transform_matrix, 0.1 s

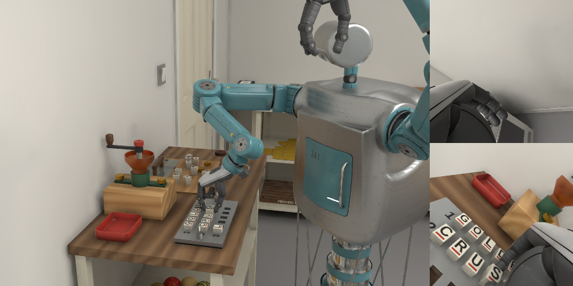R 443 -152 895, 1 0 -100, 79 -62 1, 9, tips 16 30 124, 15 63 125, 7 45 63. L 451 300 1406, 0 0 -100, -100 0 0, 45, tips 15 -17 124, 21 -77 125, 4 -77 125. Base. Camera 985 899 1471, -45 -84 -30, -89 47 1
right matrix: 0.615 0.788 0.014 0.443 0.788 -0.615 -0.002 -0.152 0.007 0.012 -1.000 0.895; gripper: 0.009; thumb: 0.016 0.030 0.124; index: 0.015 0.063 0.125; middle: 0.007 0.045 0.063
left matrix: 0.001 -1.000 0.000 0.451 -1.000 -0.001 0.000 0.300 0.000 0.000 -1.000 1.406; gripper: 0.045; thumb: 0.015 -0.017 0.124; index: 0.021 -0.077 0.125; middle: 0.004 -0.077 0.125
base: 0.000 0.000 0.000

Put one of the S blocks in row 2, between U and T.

right matrix: 0.615 0.788 0.014 0.443 0.788 -0.615 -0.002 -0.152 0.007 0.012 -1.000 0.887; gripper: 0.000; thumb: 0.016 0.041 0.121; index: 0.017 0.051 0.122
left index: 0.021 -0.076 0.125
